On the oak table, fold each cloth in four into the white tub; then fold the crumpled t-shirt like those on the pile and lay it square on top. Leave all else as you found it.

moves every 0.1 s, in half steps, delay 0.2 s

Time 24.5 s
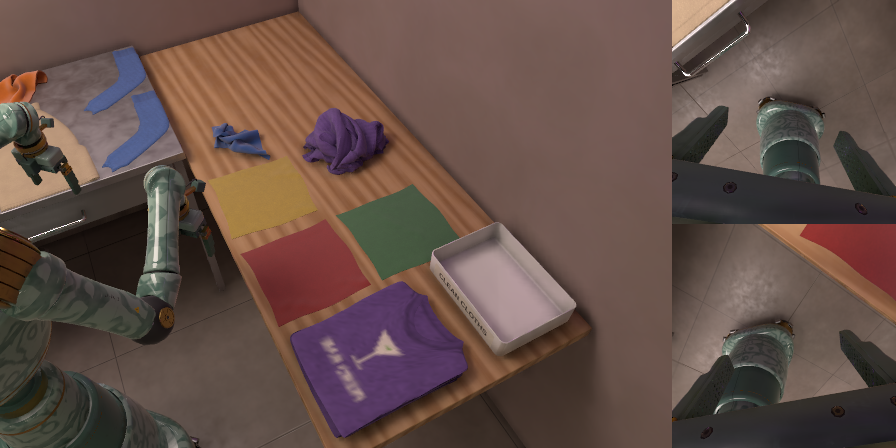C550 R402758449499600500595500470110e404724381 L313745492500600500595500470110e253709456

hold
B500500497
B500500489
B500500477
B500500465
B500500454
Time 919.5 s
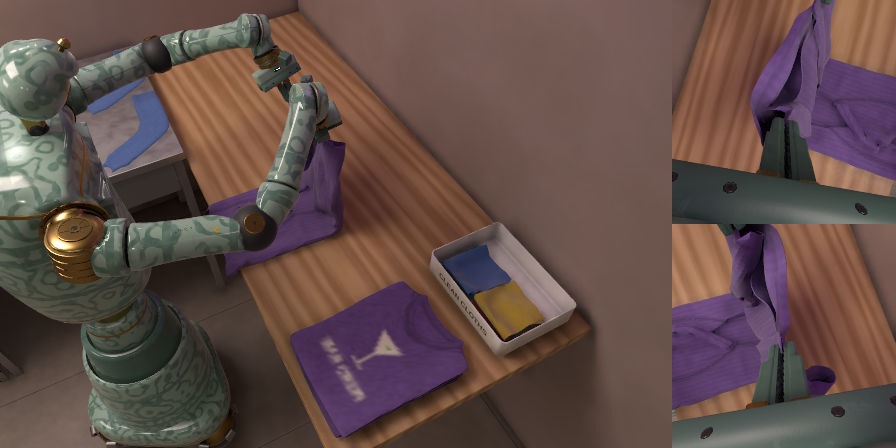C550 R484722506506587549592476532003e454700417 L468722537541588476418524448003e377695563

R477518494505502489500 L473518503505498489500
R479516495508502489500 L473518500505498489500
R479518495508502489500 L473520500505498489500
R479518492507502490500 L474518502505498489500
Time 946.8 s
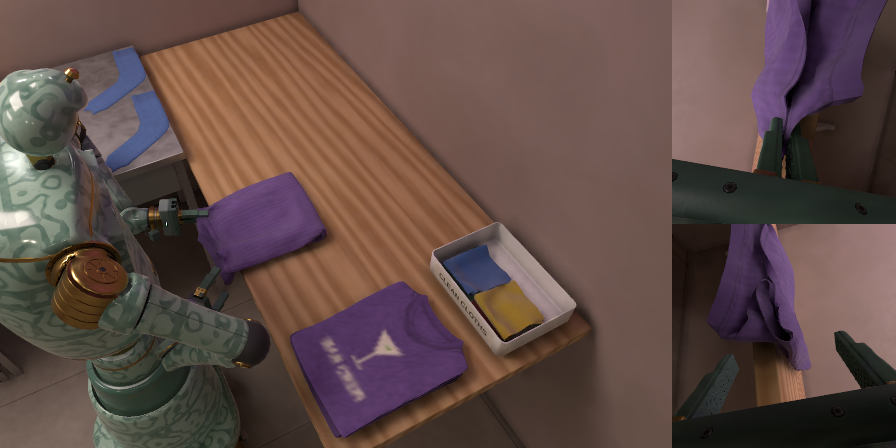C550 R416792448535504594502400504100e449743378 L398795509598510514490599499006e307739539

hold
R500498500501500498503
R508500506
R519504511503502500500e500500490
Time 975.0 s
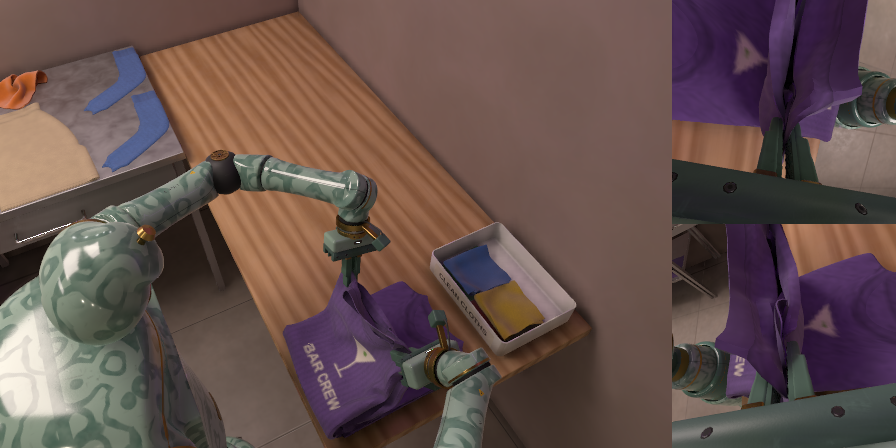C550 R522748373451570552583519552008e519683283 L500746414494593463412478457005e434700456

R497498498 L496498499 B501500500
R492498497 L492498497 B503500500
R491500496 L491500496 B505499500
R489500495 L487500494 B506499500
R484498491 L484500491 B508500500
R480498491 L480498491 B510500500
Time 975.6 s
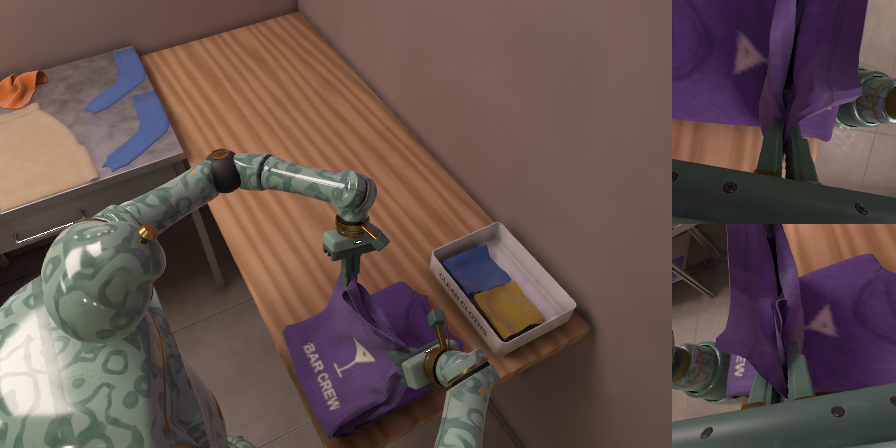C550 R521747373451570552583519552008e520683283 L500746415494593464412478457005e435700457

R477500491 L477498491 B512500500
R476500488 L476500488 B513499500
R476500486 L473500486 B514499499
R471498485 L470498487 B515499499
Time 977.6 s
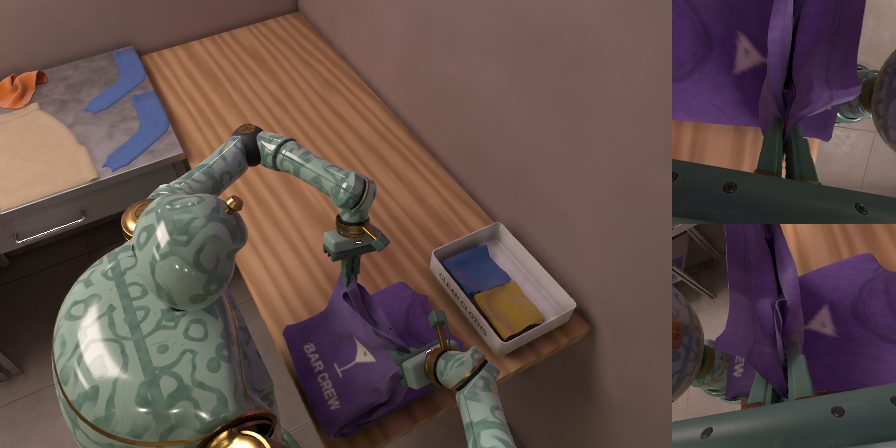C550 R522748373451570552583519552008e540678279 L500746414494593463412478458005e446701478

hold
L498498499
hold
hold
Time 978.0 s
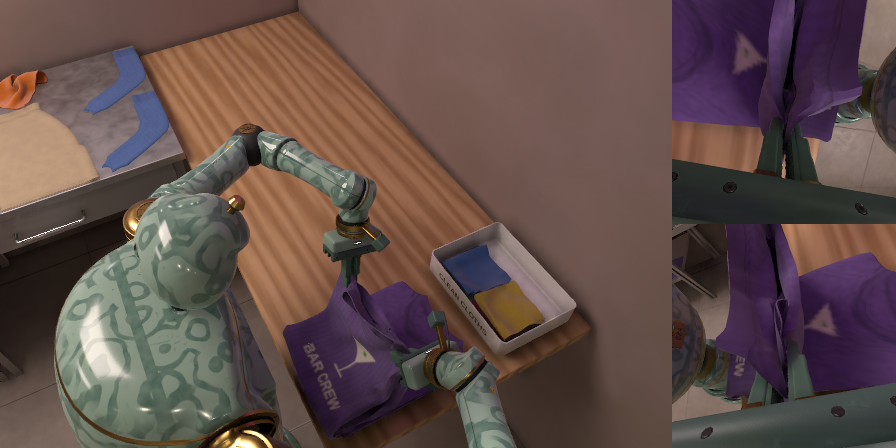C550 R521747373451570552583519552008e541678279 L500746414494593463412478458005e446701478

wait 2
R498498499 L498498499
R498496499e501506496 Le503504502
Re500512493 L498496499e505510506
Re500516493 Le507514507
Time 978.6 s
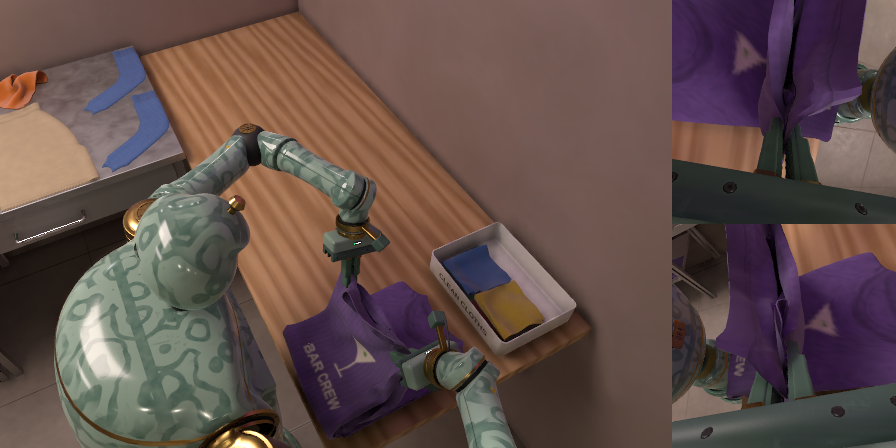C550 R521747373451570552583519552008e541678279 L500746414494593463412478458005e446701478

Re500518493 Le509512509
Re501522491 Le509514509
Re501524491 Le509516509
Re501522491 L500498500e510516507
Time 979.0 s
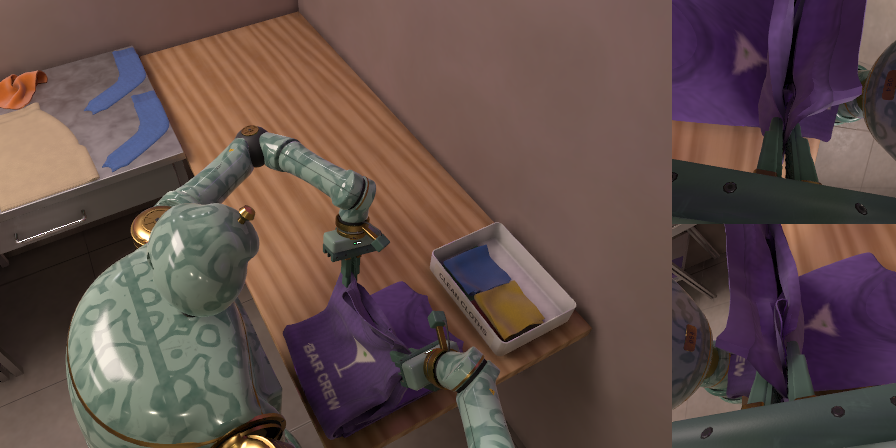C550 R521747373451570552583519552008e541681277 L500746414494593464412478457005e448703480

R497500500e502522494 Le510516507
Re501518496 L498500499e508512506
Re501514496 L497502500e507508505
R498500499 Le503506502
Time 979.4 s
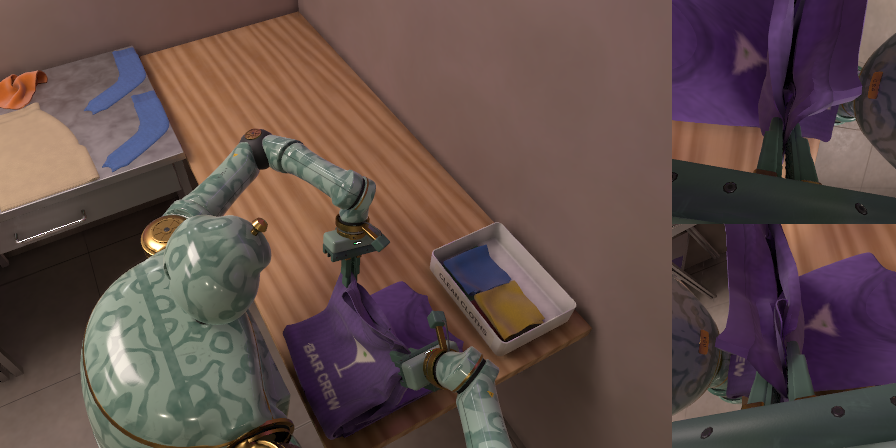C550 R521747373452570552583519552008e541686275 L500746414495593463412478457005e450707481

L500500500
hold
R500500500
hold
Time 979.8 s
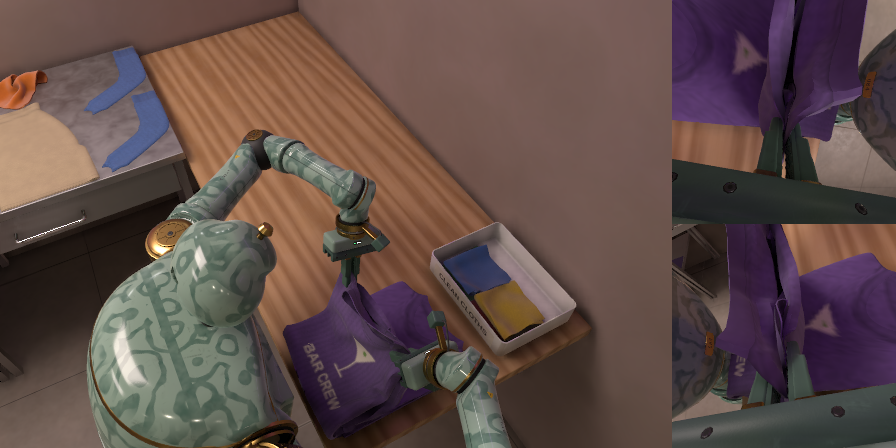C550 R521747373451570552583519552008e541687275 L500746414494593463412478458005e450708482

hold
hold
hold
R508508503499500502500 L506506502499500502500
R514516508 L514514508498500503500
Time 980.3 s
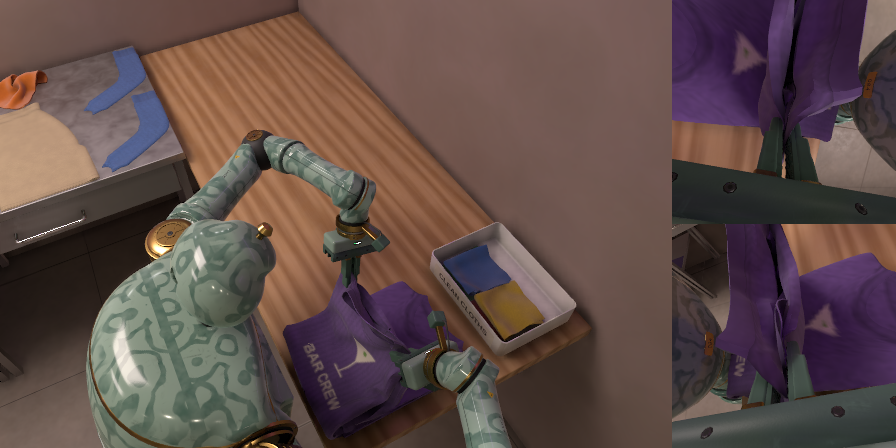C550 R521747373451570552583519552008e541688275 L500746414494593463412478458005e450708482

R519520511499500504500 L519520511
R519518511499500504500 L519520511498498503500
R519518511498500503500 L519520508499498504500
R520518509498500503500 L517518507499500504500
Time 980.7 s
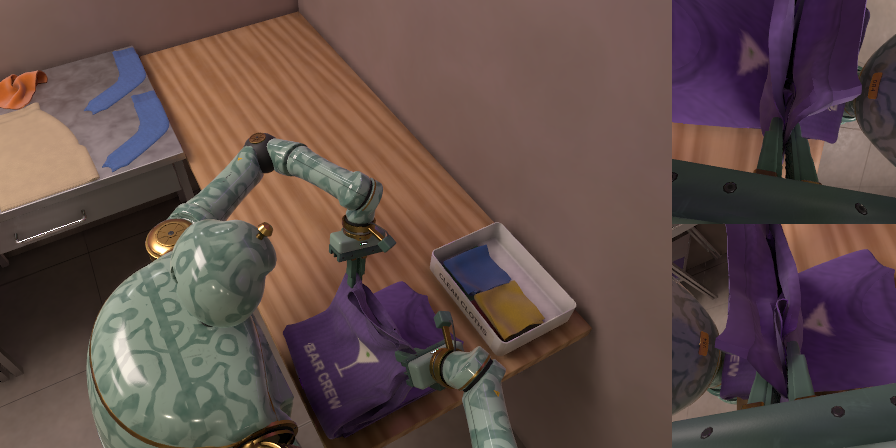C550 R524750374450570552583521552008e543689277 L503749416493592463412476458005e451710481

R520520509 L519518508498500503500
R519520508498500503500 L518518510498498503500
R518518510 L518518510
R519518511498500503500 L519518508498500503500
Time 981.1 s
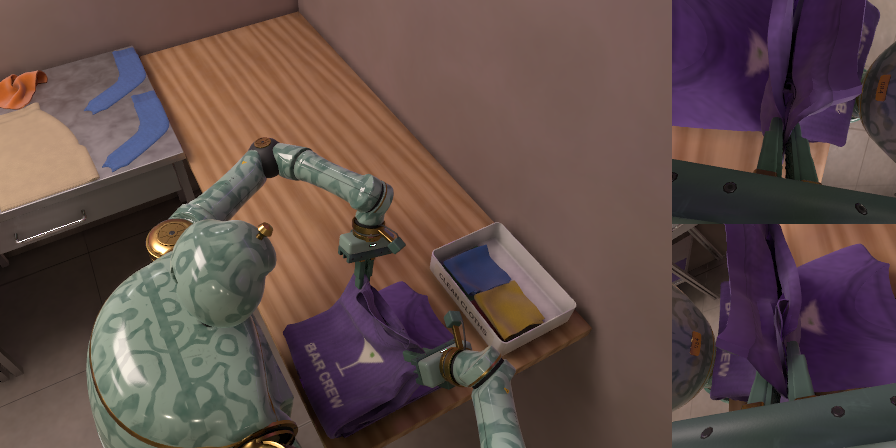C550 R528754376448569550582524552008e545692281 L507753417490592461413473458005e454712480

R518518510499500504500 L519518508498500503500
R517518507499500504500 L516518509498498503500
R516516509498500503500 L516518509498498503500
R516516509498500503500 L514518508499500504500
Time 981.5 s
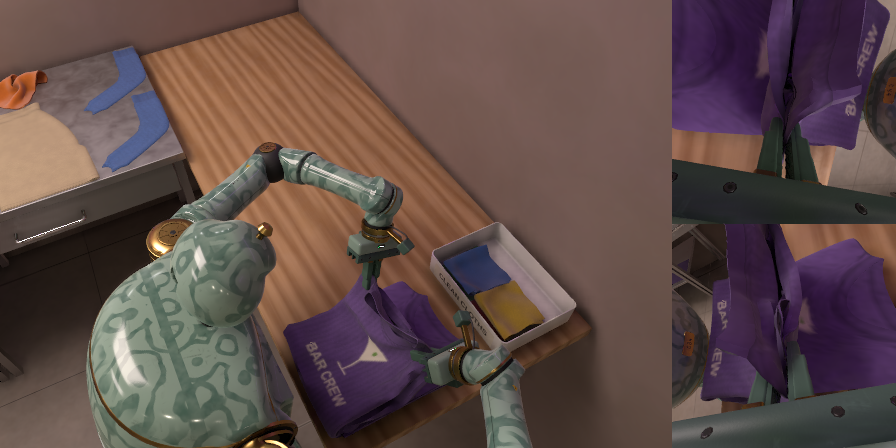C550 R532758379446568549581527551008e547695285 L511757420488591460414470458005e456715479

R516518509498500503500 L516516509499500504500
R517516507498500503500 L516516509497500505500
R516516509498500503500 L514516508497500505500
R516516509498498503500 L514516508498498503500
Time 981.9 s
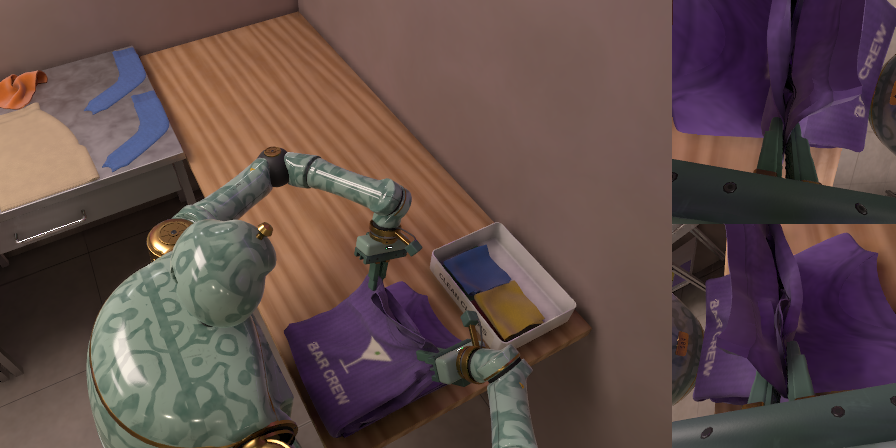C550 R537763381444567548580530551008e548697289 L515761422486590459416467458005e458717477

R516518509498500503500 L516518509498498503500
R516518509499500504500 L516518509498500503500
R514514508498500506500 L513514506499500504500
R511512505497500505500 L511512505498500506500
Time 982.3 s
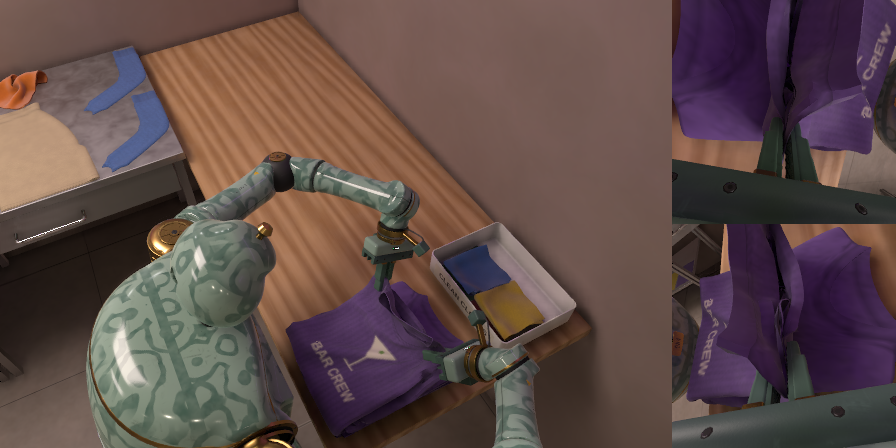C550 R540767383442567547579534551008e549700294 L518765423483588456417463458005e460719475

R509512504498500503500 L509512504497500505500
R509514504497500505500 L511514505497500505500
R511512505497500505500 L511514505
R511514505497500505500 L509514504498500506500
